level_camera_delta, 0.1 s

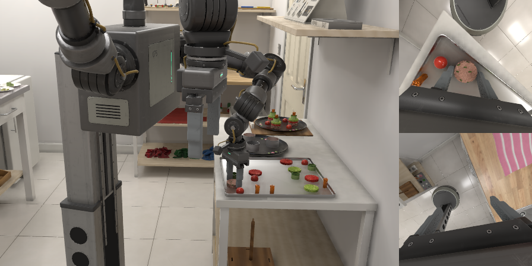R 12 219 657, 0 100 0, -25 0 -97, 110. L 133 616 1377, 0 100 0, -44 0 90, 54. Base. Camera 1521, 0 30 95, 100 -2 0

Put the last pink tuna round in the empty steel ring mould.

R500500500 L500500500500500500497 B500500500
